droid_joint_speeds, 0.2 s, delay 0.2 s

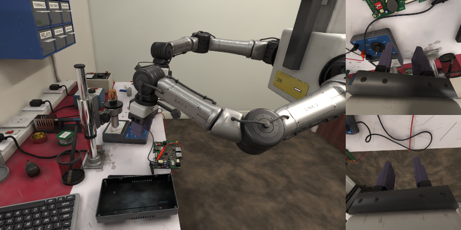R joints 93 30 -93 82 -83 78 48, 614 -125 114, 5 18 -98, 6 -98 -18, 40. L joints 69 17 -50 64 53 -100 2, 690 161 88, 16 -6 -99, 52 85 3, 40. Torso joints 181. Base. Camera 671 746 438, -13 -88 -45, -99 12 5

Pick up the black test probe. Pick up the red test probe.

[-0.09, -0.13, 0.06, -0.01, -0.06, -0.21, -0.25, 0.58, -0.07, 0.09, 0.11, 0.04, 0.11, 0.02, 0.62, 0.58, 0.002, 0.000, 0.000, 0.00]
